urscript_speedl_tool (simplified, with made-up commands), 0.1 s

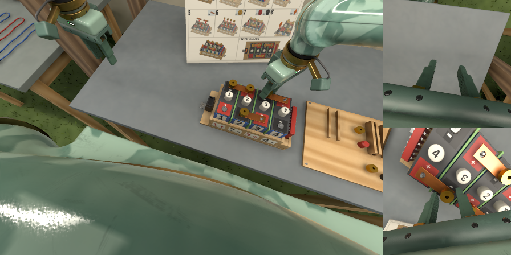R 237 385 278, 0 100 0, -84 0 -54, 34. L -249 322 353, 0 100 0, -89 0 45, 42. Base. Head 19 68. Camera 496, 0 92 38, 100 0 0

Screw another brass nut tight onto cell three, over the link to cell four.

right: speedl(in_tool([0.007, 0.005, 0.005, -0.01, 0.00, -2.15]), a=5)
right: rq_move(176)
left: speedl(in_tool([0.000, 0.000, 0.000, 0.00, 0.00, 0.00]), a=5)
left: rq_move(157)
set_base([0.000, 0.000, 0.00])
set_head([0.00, 0.00])
